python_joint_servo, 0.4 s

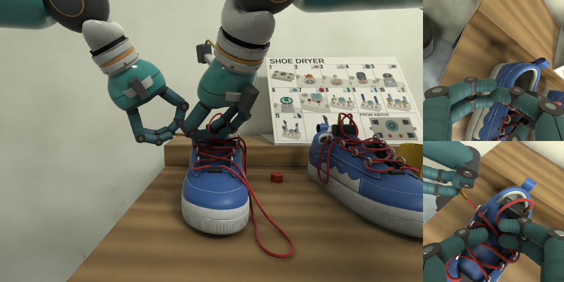R joints 115 51 -80 126 -132 80 -22, 524 0 112, 66 21 -72, 53 -81 25, 12, tips 0 -15 130, 12 14 131, -12 14 131. L joints 99 68 -63 120 -114 63 15, 557 80 107, 50 -37 -79, 25 -80 54, 0, tips 0 6 128, 12 -5 130, -12 -6 130. Torso joints 379. Base. Head 0 10. Camera 188 0 159, 98 0 -17, 0 -100 0
right.servo_j([2.008, 0.890, -1.388, 2.194, -2.300, 1.396, -0.384])
right.gripper.move(0.012)
right.move_thumb(0.000, -0.015, 0.130)
right.move_index(0.012, 0.014, 0.131)
right.move_middle(-0.012, 0.014, 0.131)
left.servo_j([1.728, 1.190, -1.103, 2.102, -1.988, 1.098, 0.255])
left.gripper.move(0.000)
left.move_thumb(0.000, 0.006, 0.128)
left.move_index(0.012, -0.005, 0.130)
left.move_middle(-0.012, -0.006, 0.130)
torso.move(0.379)
base.move(0.000, 0.000, 0.000)
head.move(0.000, 0.175)

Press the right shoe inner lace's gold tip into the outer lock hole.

right.servo_j([2.024, 0.906, -1.320, 2.108, -2.101, 1.272, -0.534])
right.gripper.move(0.013)
right.move_thumb(0.000, -0.016, 0.130)
right.move_index(0.012, 0.015, 0.131)
left.servo_j([1.862, 1.112, -1.110, 1.996, -1.776, 1.341, 0.303])
left.move_thumb(0.000, 0.005, 0.127)
left.move_index(0.012, -0.004, 0.129)
left.move_middle(-0.012, -0.005, 0.129)
head.move(0.002, 0.175)
